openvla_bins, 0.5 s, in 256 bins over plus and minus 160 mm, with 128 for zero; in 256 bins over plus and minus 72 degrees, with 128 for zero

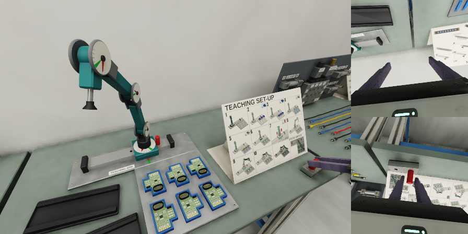R 540 172 582, -28 14 95, -93 21 -31, 33. L -507 78 263, -27 22 94, -93 20 -31, 128. Base. Head -15 34. Camera 525, 0 -83 -55

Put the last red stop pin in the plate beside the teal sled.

128 127 127 128 128 128 1 128 128 128 128 128 128 255 128 128 128 128 128
